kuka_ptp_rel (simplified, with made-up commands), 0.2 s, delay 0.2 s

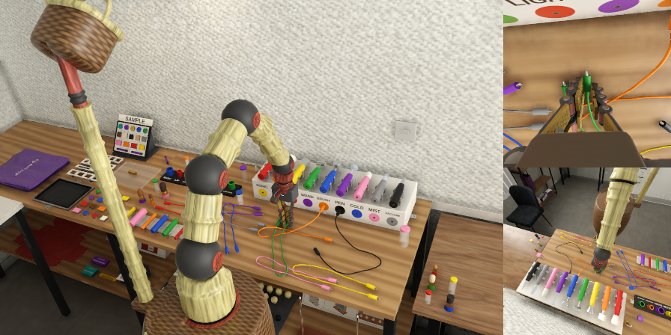R joints -2 28 37 83 0 32 4, 614 24 21, -1 0 -100, -3 -100 0, 12. Torso joints 246. Base. Camera -702 -671 1319, 70 44 -57, 46 -88 -11

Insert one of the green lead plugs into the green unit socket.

PTP_REL {A1 -0.57, A2 -4.38, A3 -0.73, A4 2.82, A5 -0.02, A6 2.26, A7 0.59}
GRIP(0.0)
